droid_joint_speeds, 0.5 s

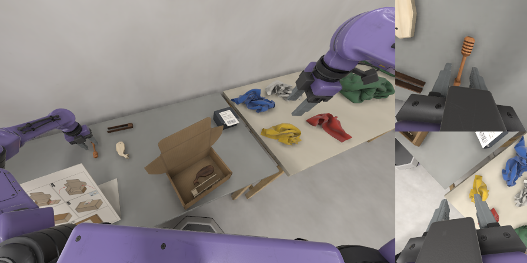R joints 148 58 52 105 -32 -107 -17, 488 -291 389, 17 0 -98, 98 0 17, 52. L joints 105 64 34 59 -40 -69 -139, 483 611 49, -1 0 -100, -63 78 1, 40. Torso joints 791. Base. Head 4 53. Camera 124 3 699, 60 4 -80, 7 -100 0

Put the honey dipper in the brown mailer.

[0.00, 0.00, 0.00, 0.00, 0.00, 0.00, -0.01, 0.44, 0.00, 0.00, 0.00, 0.00, 0.00, 0.00, 0.00, 0.58, 0.000, 0.000, 0.000, 0.000, 0.00, 0.00]
